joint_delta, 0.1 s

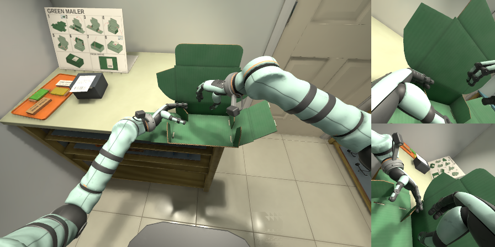R joints 69 43 -48 107 79 -70 39, 523 -8 968, 14 15 -98, 58 79 21, 36, tips 13 16 104, 18 63 105, 4 65 106. L joints 21 21 -11 105 83 -46 61, 522 68 910, 4 -100 -9, -99 -5 13, 80, tips 13 7 104, 18 -86 105, 3 -85 105. Torso joints 213. Base. Head 7 43. Camera 153 9 1329, 61 9 -79, 12 -99 -2

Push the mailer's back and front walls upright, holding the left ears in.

R471514486580536512448499t500500500i500500500m500499500 L502501497488503492520501t500499500i501501499m486498498 B500500500
